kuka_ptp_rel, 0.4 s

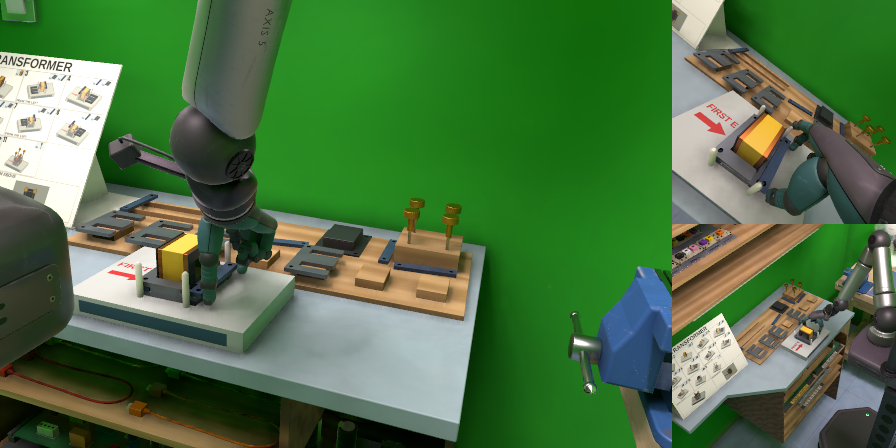R joints 47 53 32 129 -10 -24 -29, 441 -22 51, 1 12 -99, 99 16 3, 87, tips 15 12 125, 24 130 110, 4 98 126, -10 40 66, -21 39 59. Torso joints 821. Base. Camera -103 -341 361, 89 29 -34, 33 -94 6

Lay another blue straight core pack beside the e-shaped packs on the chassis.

PTP_REL {A1 -2.08, A2 -0.29, A3 -0.44, A4 0.50, A5 1.97, A6 -1.31, A7 0.27}
